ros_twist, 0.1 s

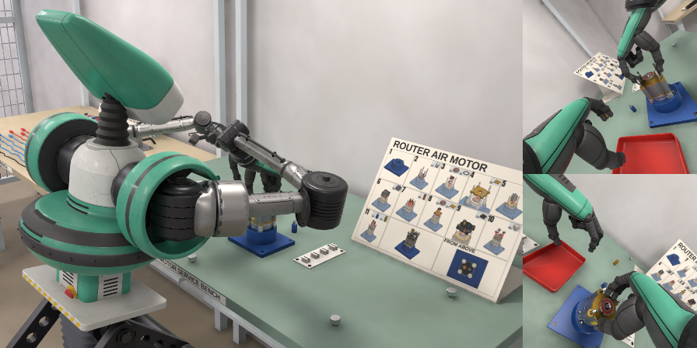R 472 8 128, -1 0 -100, 100 -3 -1, 39, tips 15 20 124, 24 74 125, 6 74 125, -10 41 66, -21 39 59. L 566 145 121, 15 -31 -94, -36 87 -34, 66, tips 15 -6 125, 24 -87 125, 6 -87 125, -9 -40 66, -22 -39 59. Base. Camera -512 -1039 722, 64 68 -34, 73 -68 1

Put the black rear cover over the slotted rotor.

right_twist: {linear: {x: 0.001, y: 0.000, z: 0.052}, angular: {x: 0.00, y: 0.00, z: 0.00}}
right_gripper: {position: 0.039}
right_thumb: {thumb_x: 0.000, thumb_y: 0.000, thumb_z: 0.000}
right_index: {index_x: 0.000, index_y: 0.000, index_z: 0.000}
right_middle: {middle_x: 0.000, middle_y: 0.000, middle_z: 0.000}
right_ring: {ring_x: 0.000, ring_y: 0.000, ring_z: 0.000}
right_little: {little_x: -0.003, little_y: -0.006, little_z: 0.011}
left_twist: {linear: {x: 0.000, y: 0.000, z: 0.000}, angular: {x: 0.00, y: 0.00, z: 0.00}}
left_gripper: {position: 0.067}
left_thumb: {thumb_x: 0.000, thumb_y: 0.000, thumb_z: 0.000}
left_index: {index_x: 0.000, index_y: 0.000, index_z: 0.000}
left_middle: {middle_x: 0.000, middle_y: 0.000, middle_z: 0.000}
left_ring: {ring_x: 0.000, ring_y: 0.000, ring_z: 0.000}
left_little: {little_x: 0.000, little_y: 0.000, little_z: 0.000}
cmd_vel: {linear: {x: 0.000, y: 0.000}, angular: {z: 0.00}}
